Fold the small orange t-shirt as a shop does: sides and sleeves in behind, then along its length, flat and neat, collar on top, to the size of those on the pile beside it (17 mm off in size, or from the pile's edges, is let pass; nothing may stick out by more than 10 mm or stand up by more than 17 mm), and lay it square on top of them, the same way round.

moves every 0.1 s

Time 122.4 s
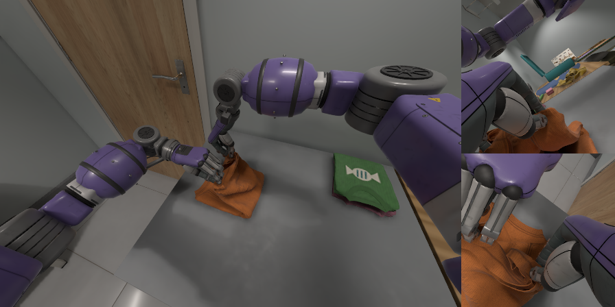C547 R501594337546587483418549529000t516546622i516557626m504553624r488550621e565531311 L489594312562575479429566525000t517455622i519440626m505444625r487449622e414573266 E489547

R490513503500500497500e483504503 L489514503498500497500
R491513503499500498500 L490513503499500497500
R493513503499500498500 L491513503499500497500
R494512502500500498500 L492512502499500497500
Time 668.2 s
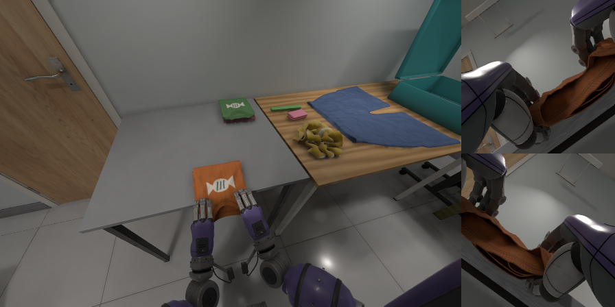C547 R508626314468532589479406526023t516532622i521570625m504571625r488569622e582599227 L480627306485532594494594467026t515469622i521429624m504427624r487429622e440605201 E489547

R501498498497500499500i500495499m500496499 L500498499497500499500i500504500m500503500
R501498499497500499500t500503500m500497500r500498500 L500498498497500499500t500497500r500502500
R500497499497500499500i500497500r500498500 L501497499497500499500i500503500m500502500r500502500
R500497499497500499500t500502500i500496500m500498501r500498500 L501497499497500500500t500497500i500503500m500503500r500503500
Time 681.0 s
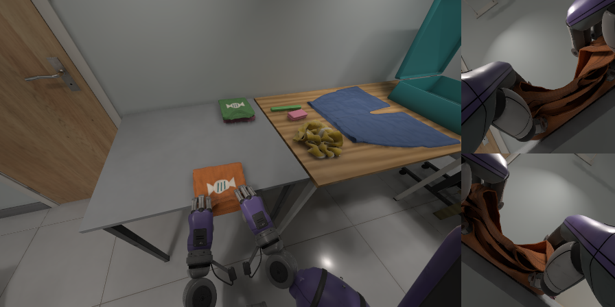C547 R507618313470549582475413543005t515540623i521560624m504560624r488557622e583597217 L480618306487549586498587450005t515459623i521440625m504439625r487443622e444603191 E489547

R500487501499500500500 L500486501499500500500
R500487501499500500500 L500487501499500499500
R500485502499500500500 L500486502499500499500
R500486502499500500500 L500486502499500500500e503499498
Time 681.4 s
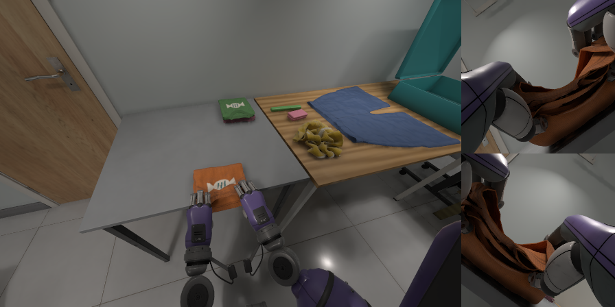C547 R507612314470550581474414544005t515540623i521560624m504560624r488557622e581597213 L480612306487550585499586449005t515459623i521440625m504439625r487443622e447602188 E489547

R500486502499500500500 L499486502e500500501
R499486503 L499486503499500500500e500501502
R499487504499500499500 L499486504e498502505
R499484506499500500500e473504486 L499485506499500499500e496502508
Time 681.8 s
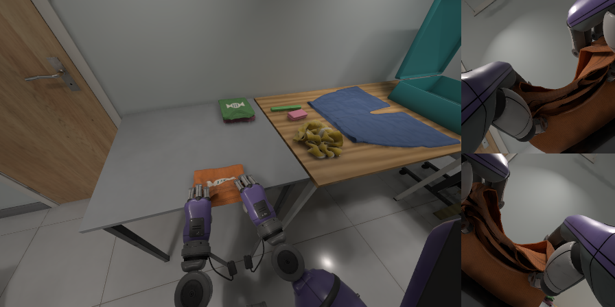C547 R507606315471552580474415545005t515540623i521560624m504560624r488557622e574598207 L480606308487552585499585448005t515459623i521440625m504439625r487443622e447603189 E489547

R499482507e504502510 L499484507e498502508
R499483508499500500500e525500528 L499483508499500500500e497503510
R499486509498500499500e526500531 L499484509498500500500e493503514
R498485509498500499500e518499528 L498485509e495503514
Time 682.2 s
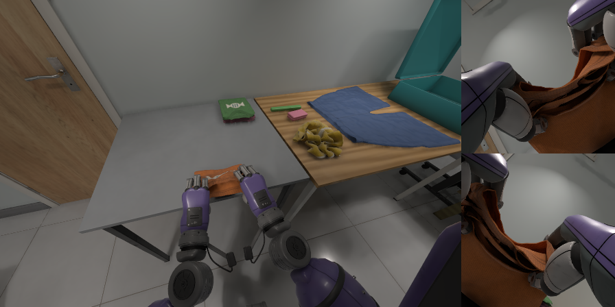C547 R507599318471553579474416547005t515540623i521560624m504560624r488557622e579598215 L479599311487554583499584446005t515459623i521440625m504439625r487443622e445604194 E489547

R497485509498500499500 L498485508499500500500e500503512
R498484509 L498484509498500500500
R499485510499500500500 L499484510498500499500
R498485511498500500500 L498485511
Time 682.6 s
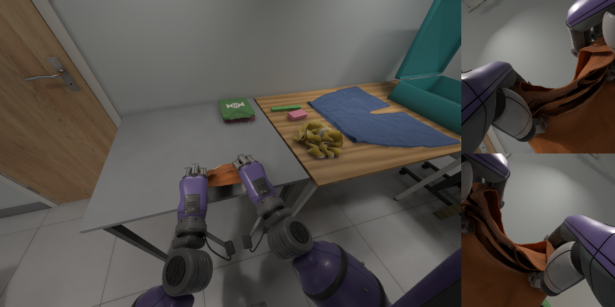C547 R506593322471555578473417549005t515539623i521560624m504560624r488557622e584598226 L479593314488555582500583444005t515459623i521440625m504439625r487443622e445605200 E489547

R498485512498499499500 L498485512499500500500
R498484513 L498484513499500500500e492502526
R498484514499500500500 L498484514499499499500e487501530
R497485515498500500500 L497485514498499499500e491500528
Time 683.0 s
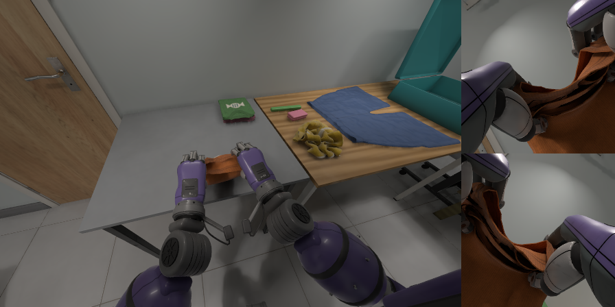C547 R505586328471557577472418551005t516539623i521560624m504560624r488557622e587597238 L478586321488557581501582443005t516459623i521440625m504439625r487443622e443606210 E489547

R498485516 L497486515
R498486515499499500500 L498487515499500500500
R498487515499499500500 L498488515499499500500e495498526
R498489515499499500500 L498488514499499500500e490496529
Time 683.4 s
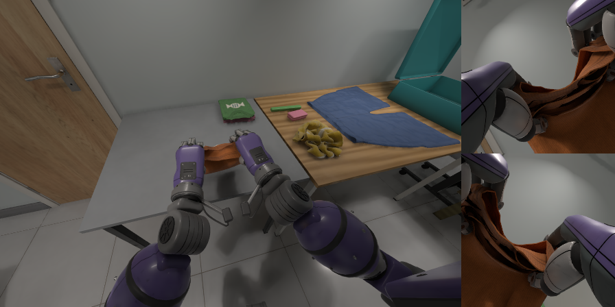C547 R504581334471559575472419552005t516539623i521560624m504560624r488557622e587595250 L477581326487559580502581441005t515459623i521440625m504439625r487443622e441606221 E489547

R498490515499499500500 L498489514e493496526
R498490516 L498490515499500499500e498497522
R498490517499499499500 L499491516499499499500e496494524
R498490518 L498491517499499500500e492492527
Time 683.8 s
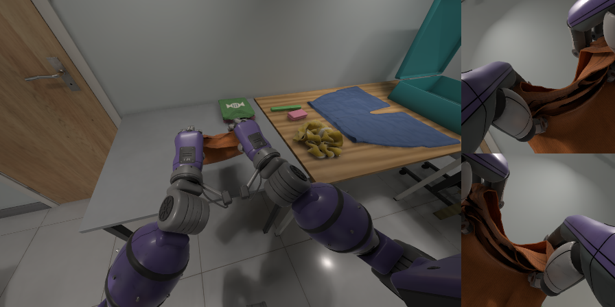C547 R503577341470560574471420553005t516539623i521560624m504560624r488557622e587592259 L476576333487560579503580440005t515459623i521440625m504439625r487443622e439604232 E489547

R498491518499499500500 L498491517499499500500e495492524
R498491518499499500500 L498491517e500493521
R499492516499499500500 L499491515499499500500e497492521
R499493515 L499493515499499500500e492490522
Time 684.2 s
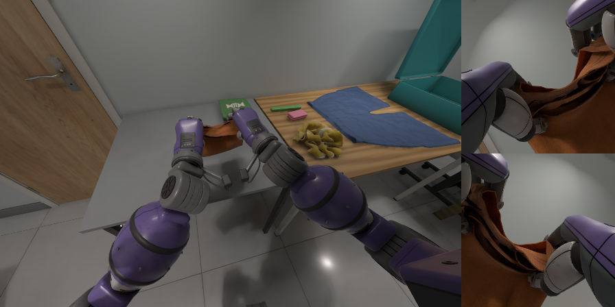C547 R502573349469562572469421554005t516539623i521560624m504560624r488557622e586589267 L475572341486561578504579438005t515459623i521440625m504439625r487443622e437601241 E489547

R499493514500499500500 L498494513e494491518
R498494512500499500500 L498495511e499495512
R499496508 L500496507e502497508
R500498505 L500498505499499500500e502498505
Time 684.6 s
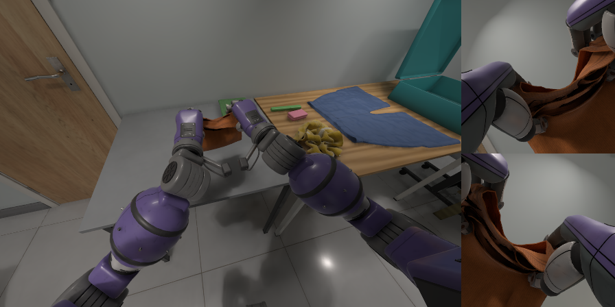C547 R502570354468562572469422554005t516539623i521560624m504560624r488557622e586587272 L475570345485562577504578438005t515459623i521440625m504439625r487443622e436598247 E489547

hold
R500500501
hold
hold
